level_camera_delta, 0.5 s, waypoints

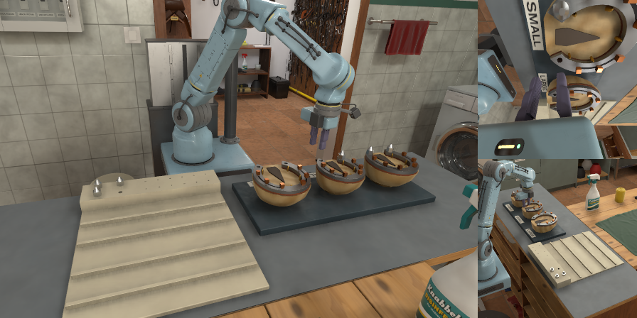R 240 336 804, -1 100 1, 52 1 -85, 26. Base. Camera 486, 1 44 90, 100 -3 0

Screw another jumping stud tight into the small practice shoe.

R312513478500446500500 B500500500
